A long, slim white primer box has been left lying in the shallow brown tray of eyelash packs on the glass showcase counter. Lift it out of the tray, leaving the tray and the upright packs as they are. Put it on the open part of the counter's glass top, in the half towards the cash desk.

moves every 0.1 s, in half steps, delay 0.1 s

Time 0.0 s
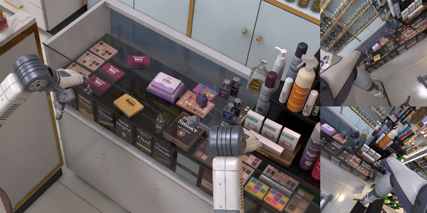C550 R558775441500600500560500580096t515488623i521606624m504606625r487607622l472604602e545780359 L450769480500600500441500420096t515512623i521394624m504394625r487393622l472396602e382781444

hold
B502500496
B506500486
B512500473
B518500459
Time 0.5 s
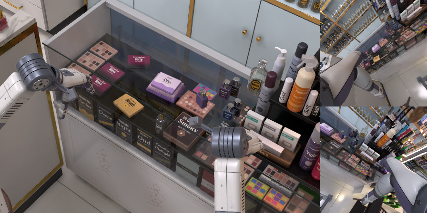C550 R560774439500600500562500579096t515488623i521606624m504606625r487607622l472604602e545780358 L454769480500600500439500421096t515512623i521394624m504394625r487393622l472396602e384781445

B523501447
B528502436
B531504429
B533506424
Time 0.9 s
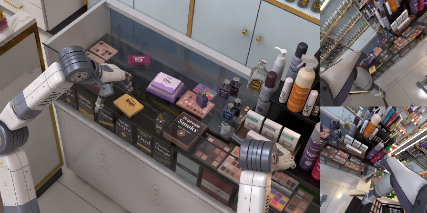C550 R584775425500600500576500565096t515488623i521606624m504606625r487607622l472604602e553780347 L487769486500600500425500434096t515512623i521394624m504394625r487393622l472396602e412781465

B533507423
B533509423
B530510428
B527511433
